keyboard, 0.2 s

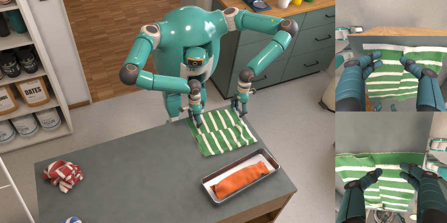R 137 1195 963, 10 99 -9, -32 12 94, 38, tips 0 -28 145, 12 27 147, -12 26 146. L 367 1196 1033, -2 99 -14, 33 -12 -94, 38, tips 0 28 145, 12 -27 146, -12 -26 146. Base. Camera 2101, -1 76 66, 100 1 0

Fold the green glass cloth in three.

R> a6 f1 w14 i2 j2 L> a4 f1 w13 i3
